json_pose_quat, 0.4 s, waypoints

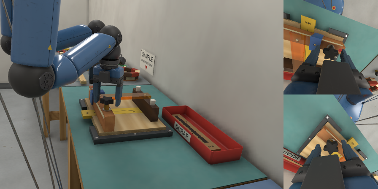R 291 -99 1001, 1 -1 -100, -67 74 -1, 70. L 339 127 1001, 0 0 -100, 10 99 0, 70. Base. Camera -86 -839 1326, 55 77 -33, 83 -55 10
{"right": {"position": [0.291, -0.099, 1.001], "rotation": [0.002, -0.360, 0.933, -0.003], "gripper": 0.070}, "left": {"position": [0.339, 0.127, 1.001], "rotation": [0.002, -0.051, -0.999, -0.001], "gripper": 0.070}, "base": [0.000, 0.000, 0.000]}

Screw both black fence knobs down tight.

{"right": {"position": [0.285, -0.136, 1.050], "rotation": [0.048, -0.359, 0.932, -0.001]}, "left": {"position": [0.337, 0.161, 1.049], "rotation": [-0.054, 0.027, -0.998, 0.012]}}
